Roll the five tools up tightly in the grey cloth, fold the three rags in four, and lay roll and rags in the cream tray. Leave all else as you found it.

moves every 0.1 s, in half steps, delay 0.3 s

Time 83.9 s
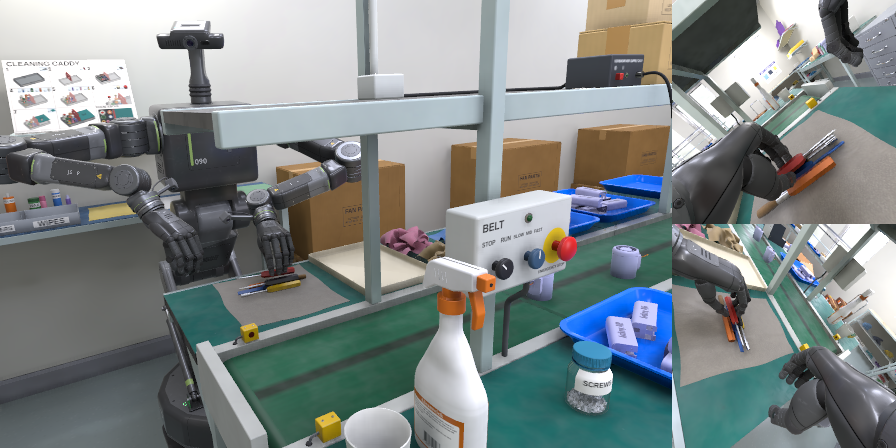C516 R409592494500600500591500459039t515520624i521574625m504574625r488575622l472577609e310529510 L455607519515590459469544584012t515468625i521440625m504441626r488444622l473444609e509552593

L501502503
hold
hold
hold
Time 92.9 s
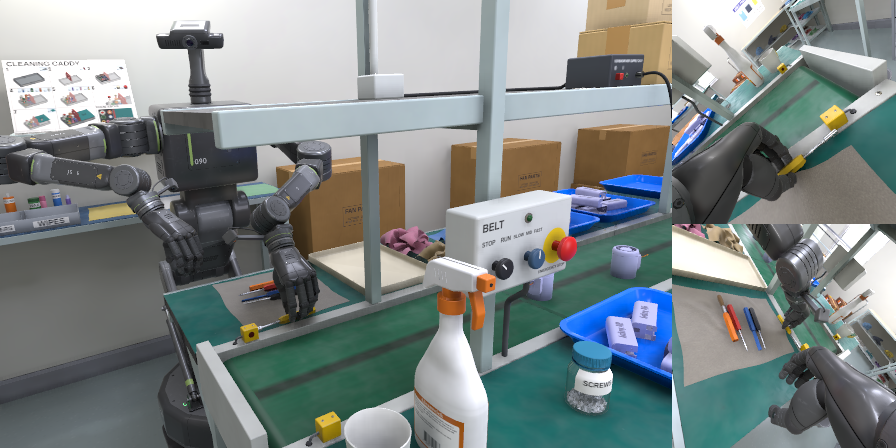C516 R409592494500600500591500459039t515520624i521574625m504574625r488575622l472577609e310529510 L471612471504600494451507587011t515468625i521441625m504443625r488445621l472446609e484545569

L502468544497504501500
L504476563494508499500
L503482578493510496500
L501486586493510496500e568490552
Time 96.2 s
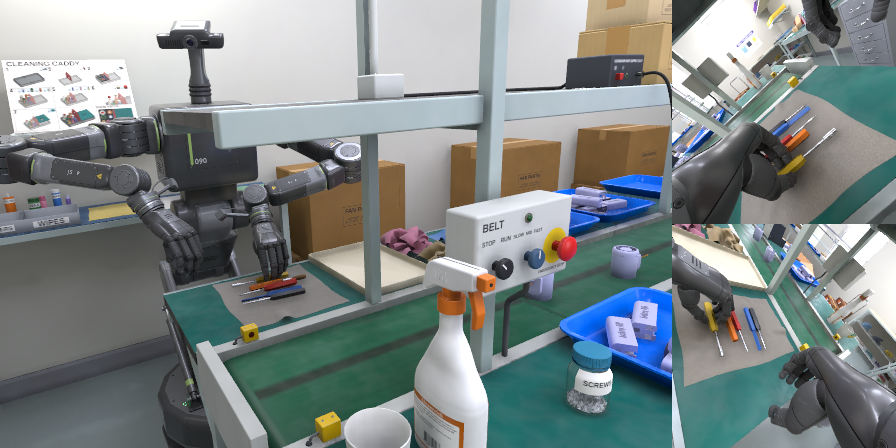C516 R409592494500600500591500459039t515520624i521574625m504574625r488575622l472577609e310528510 L450613527508598481465521591011t516468625i521441625m504443625r488445621l472446609e508552592

Lt500501500i500498500m500498500r500498500l500498500
Lt500502500i500498500m500497500r500497500l500497500
Lt500503500i500497500m500497500r500497500l500496500
Lt500505500i500497500m500497500r500496500l500496500
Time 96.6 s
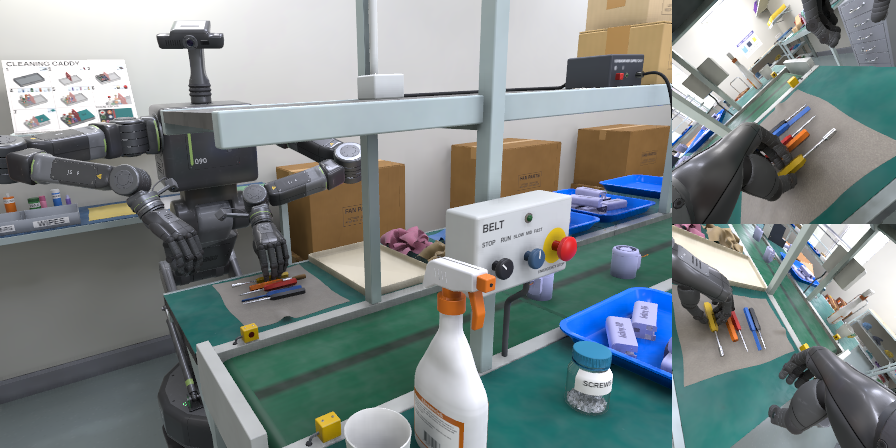C516 R409592494500600500591500459039t515520624i521574625m504574625r488575622l472577609e310528510 L450613527508598481465521591015t516470625i521439626m503441626r488444622l472445609e508552592

hold
Lt500504500
Lt500504500
hold
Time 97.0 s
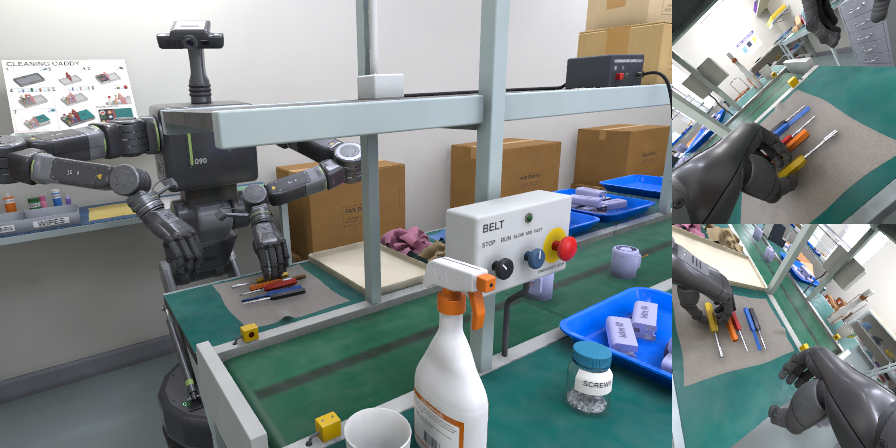C516 R409592494500600500591500459039t515520624i521574625m504574625r488575622l472577609e310528510 L450613527508598481465521591020t515473625i521436626m503438626r488440622l472440609e508552592

hold
hold
L501494503
L501488503e504490497
L501482503t500499500m500498500r500498500l500498500e505486496
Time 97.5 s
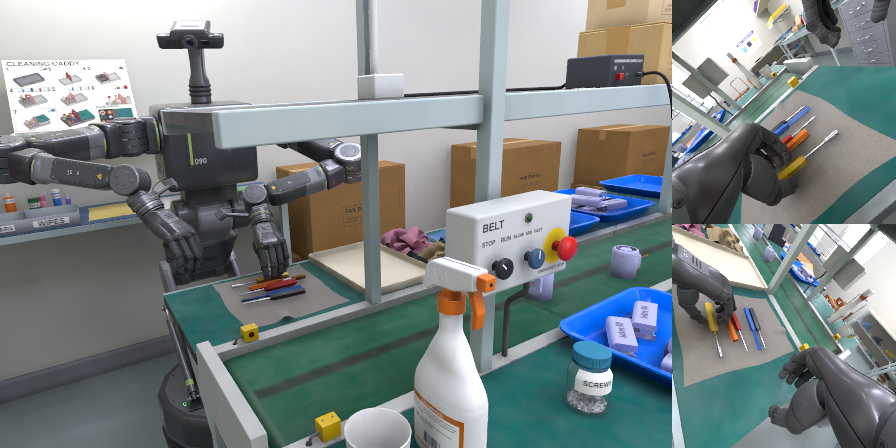C516 R409592494500600500591500459039t515520624i521574625m504574625r488575622l472577609e310528510 L450613527508598481465521591023t515474624i521436626m503438626r487440622l472440609e508552592

L501478503t500496500r500496500l500493500e505484496
L500476504r500496500
L503472504500502500500t500496500
L508470511504504502500m501500500
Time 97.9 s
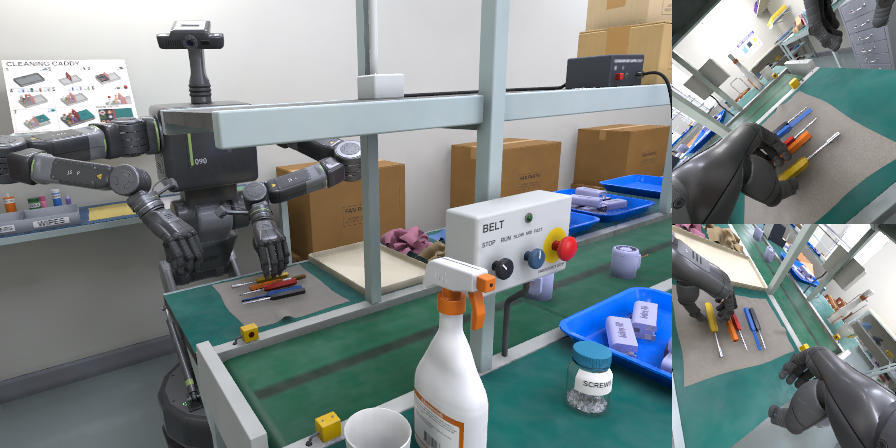C516 R409592494500600500591500459039t515520624i521574625m504574625r488575622l472577609e310529510 L450610527508598481465521591024t515475625i521436626m503436626r487438622l472438609e508550591

L517466520507508504500
L527464530513512505500
L536462539515518505500
L543474547516520504500e549448563
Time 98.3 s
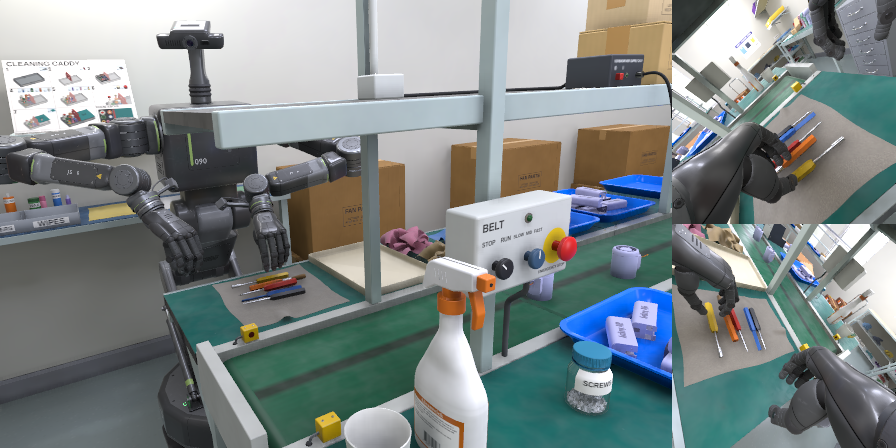C516 R409592494500600500591500459039t515520624i521574625m504574625r488575622l472577609e310529510 L451605529506598483468518593020t516471625i521436626m504436626r487435622l472433609e511546593

L547488549514522503500
L549496550513524502500
L549498550510522503500
L541498543508518502500
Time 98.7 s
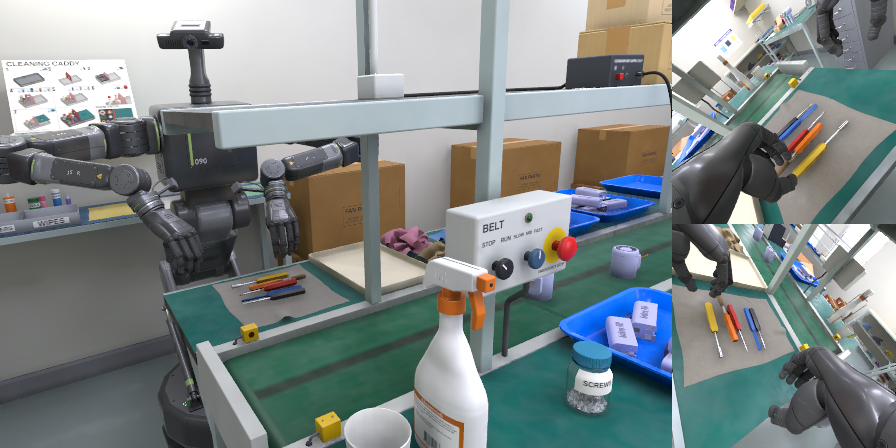C516 R409592494500600500591500459039t515520624i521574625m504574625r488575622l472577609e310529510 L459600538502600493480507598020t516471625i521436626m504436626r487435622l472433609e520536605

L528498532508514502500
L514498516504508500500
hold
L501498503
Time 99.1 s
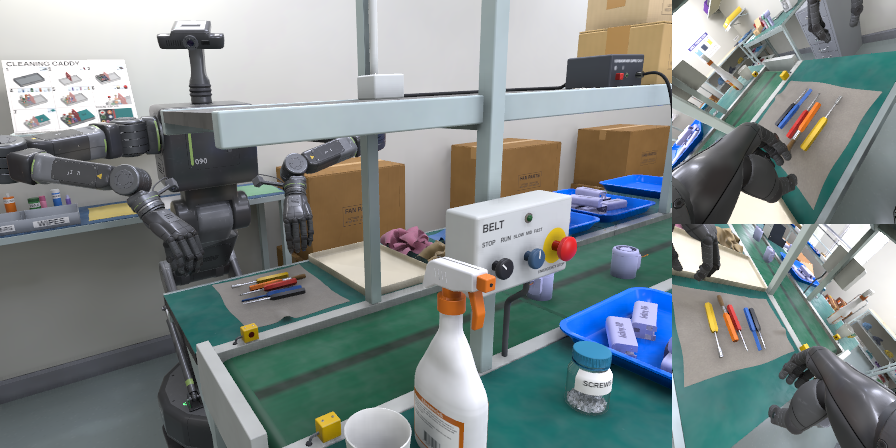C516 R409592494500600500591500459039t515520624i521574625m504574625r488575622l472577609e310529510 L467600546500600499493501600020t516471625i521436626m504436626r487435622l472433609e526532620

hold
hold
R504504513500496500500t500505500i500495500m500495500r500494500l500494500 L498502504500504500500l500501500
R509512527500494500500t500510500i500490500m500490500r500490500l500489500 L497506505500508500500
R513522545499492497500t501509499i500496500m500498500r500495500l500495500 L498512508497512501500e502498510
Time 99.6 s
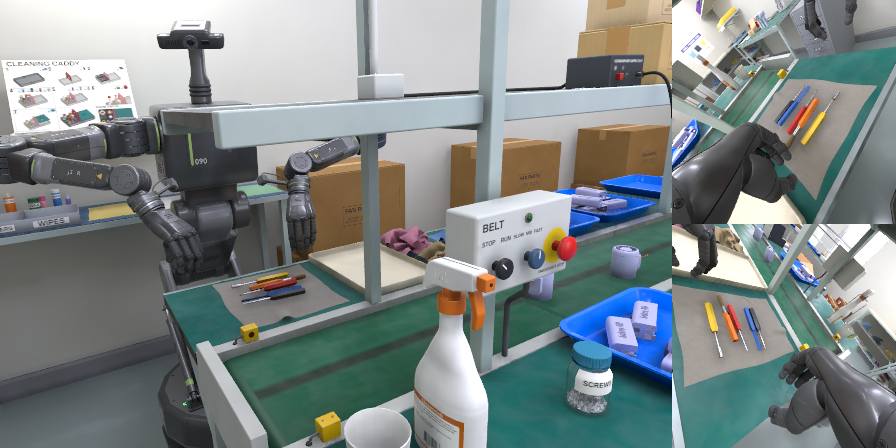C516 R409592494500600500591500459039t515520624i521574625m504574625r488575622l472577609e310529510 L468600547500600500494500600020t516471625i521436626m504436626r487435622l472433609e526531621

R517528556499492497500t500499500m500499500 L499516511497514501500
R519532564499490497500t500502500i500497500m500497500r500497500l500498500 L496516512497516501500
R519532564498490499500 L495518513498516499500
R519532564499490497500 L496518512498516499500
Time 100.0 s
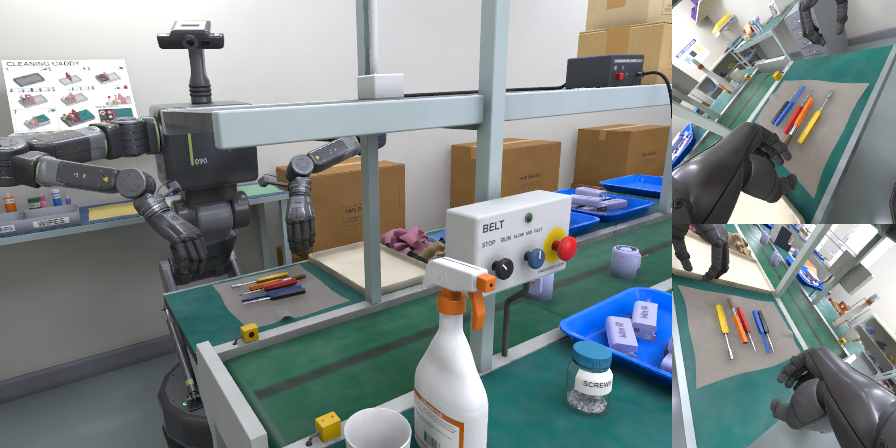C516 R411596501501600500593499464026t516528624i521568625m504569625r488568622l472570609e311531510 L467602548500600499502501600020t516471625i521436626m504436626r487435622l472434609e526531622

R520532562501490498500t500507498i500496499 L496518512497518501500
R518532561501490498500t502520494i500490497m500495498 L496516512497518501500
R518530561499490497500t500501500i500499500m500499500 L496516512497516501500
R515524550t500506498i500497499m500497499 L497512510498514499500
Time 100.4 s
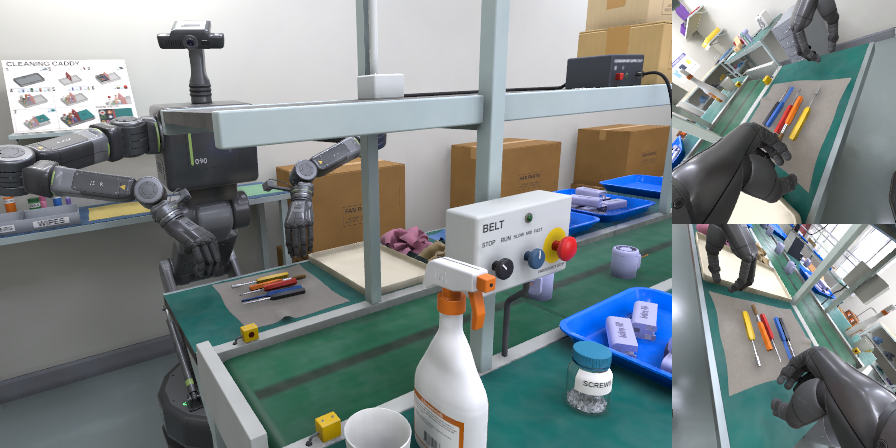C516 R415603514502600500595498470019t515530624i521564625m504564625r488564622l472567609e315536508 L466606550500600498514502599020t516471625i521436626m504436626r487435622l472434609e527533625

R512518538500494500500t499489504i500506502m500502501 L496510507500510500500
R505510521500496500500
hold
hold
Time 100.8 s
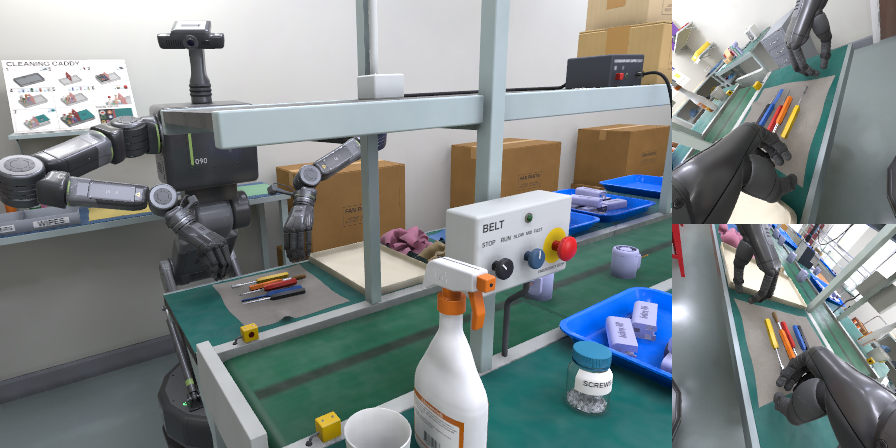C516 R418609524503600499597497475008t516538622i521560624m504562624r488564622l472567609e320542508 L466609552500600497523503597020t516471625i521436626m504436626r487435622l472434609e527533627

L499498502
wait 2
R500498500
hold
L498498499
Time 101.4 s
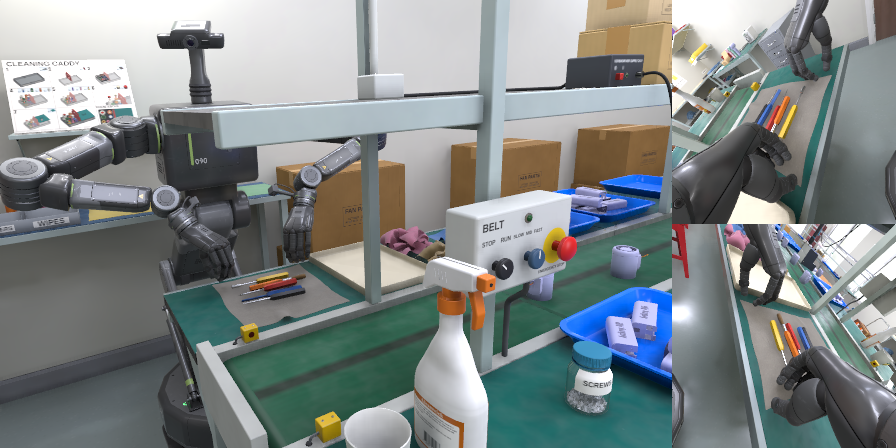C516 R419609525504600499597496476018t515530625i521564625m504563625r488564622l472567609e320543508 L466609552499600497524503597020t516471625i521436626m504436626r487435622l472434609e527533627

R500498500
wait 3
R501502503 L499502502
R501506503 L500506500
R500510500 L500510500
R500512500 L501512498
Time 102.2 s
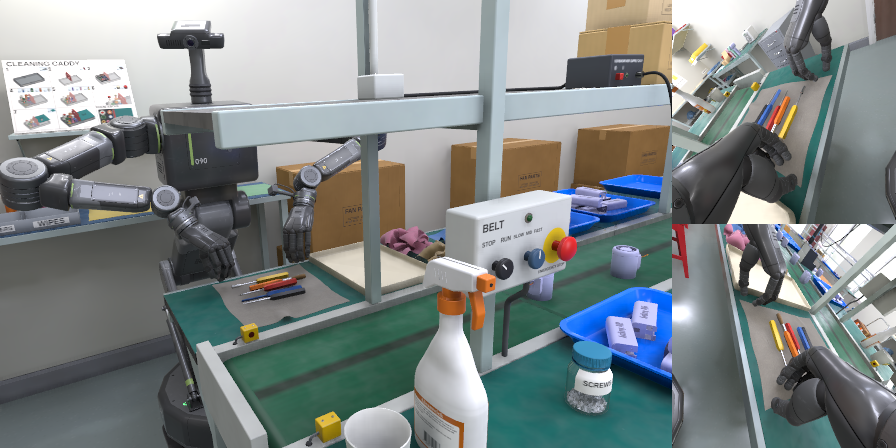C516 R419609524504600499597496476018t515530625i521564625m504563625r488564622l472567609e320543508 L466609552499600497524503597020t516471625i521436626m504436626r487435622l472434609e527533626

R500514500 L501514498
R499514502 L501514498
R499512502 L500512500
R500508500 L500508500
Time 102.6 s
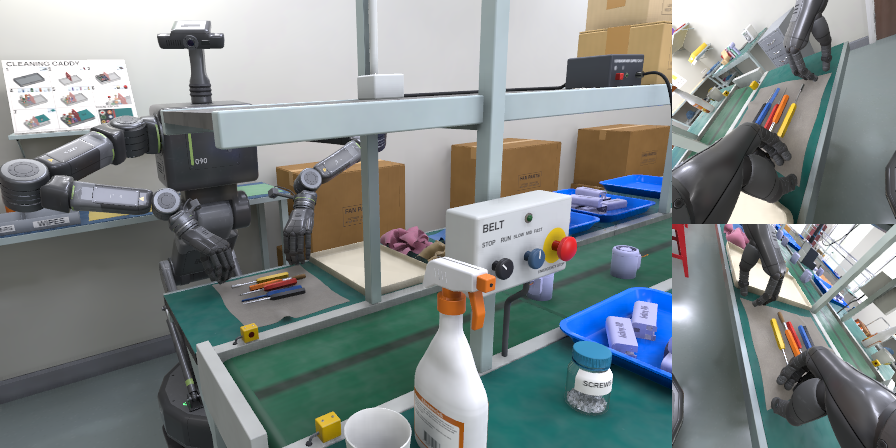C516 R419612524504600500597496476018t515530625i521564625m504563625r488564622l472567609e320545508 L466612551499600497524503597020t516471625i521436626m504436626r487435622l472434609e527535626

hold
R500500500 Lt499499500
hold
Rt499500499
